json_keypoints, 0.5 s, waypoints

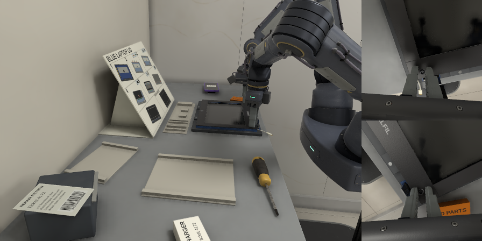R 367 -251 37, 0 0 -100, 91 -41 0, 12. L 368 3 37, 0 0 -100, -33 -95 0, 12. Base. Camera 496 910 396, 13 -92 -37, -99 -14 1
{"right": {"points": [367.2, -251.1, 156.9, 352.5, -244.2, 37.0, 381.9, -257.3, 36.9]}, "left": {"points": [367.3, 2.6, 156.6, 362.3, -12.5, 36.5, 372.8, 17.9, 36.6]}, "base": [0.0, 0.0, 0.000]}

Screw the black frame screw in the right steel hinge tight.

{"right": {"points": [367.2, -250.6, 172.4, 351.1, -252.3, 52.5, 383.1, -249.8, 52.4]}, "left": {"points": [366.6, 1.9, 171.5, 369.3, -13.8, 51.5, 363.9, 17.9, 51.5]}}
